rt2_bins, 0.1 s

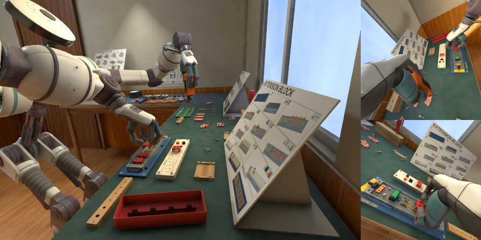R 634 -70 51, 4 1 -100, 100 8 4, 12, tips 24 34 134, 26 78 136, 9 56 79. L 703 288 241, -1 0 -100, -64 77 1, 36, tips 21 -29 153, 30 -85 154, 6 -86 154. Base. Camera 975 -629 329, -32 90 -28, 95 32 -6

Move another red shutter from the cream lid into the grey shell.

0 128 128 125 128 128 128 255 128 128 128 128 128 128 128 128 128 128 128 128 128 128 128 210 128 128 128 128 128 128 128 128 128 128 128 128
